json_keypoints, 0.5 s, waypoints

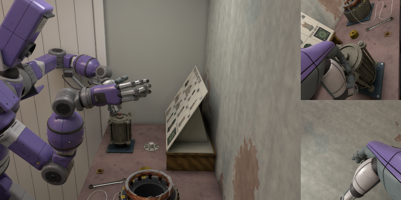R 545 -237 490, 83 53 18, 52 -85 10, 96, tips 15 -12 123, 21 106 124, 4 106 125, -13 107 122. L 443 276 161, 0 0 -100, -54 84 1, 2, tips 18 -34 106, 18 -57 108, 7 -44 63, -10 -42 56. Base. Camera 525 -1099 747, 7 93 -35, 100 -8 0
{"right": {"points": [444.8, -300.1, 468.7, 514.6, -187.6, 484.1, 574.7, -286.2, 495.4], "thumb": [15.0, -12.1, 123.1], "index": [21.1, 105.7, 124.2], "middle": [4.0, 106.3, 125.3], "ring": [-12.5, 106.7, 121.6]}, "left": {"points": [443.6, 275.2, 281.3, 437.4, 284.9, 161.3, 449.0, 266.6, 161.2], "thumb": [18.1, -33.8, 106.4], "index": [18.4, -56.8, 107.9], "middle": [6.8, -44.2, 63.4], "ring": [-10.0, -42.3, 55.8]}, "base": [0.0, 0.0, 0.000]}

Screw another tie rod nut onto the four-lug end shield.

{"right": {"points": [445.0, -300.6, 467.9, 514.7, -188.1, 483.4, 574.8, -286.7, 494.9], "thumb": [14.9, -12.0, 123.1]}, "left": {"points": [441.1, 272.1, 280.9, 446.0, 281.5, 160.9, 436.6, 263.3, 160.9], "thumb": [18.6, -40.8, 103.0], "index": [19.6, -49.3, 104.0], "middle": [6.9, -44.2, 63.3]}}
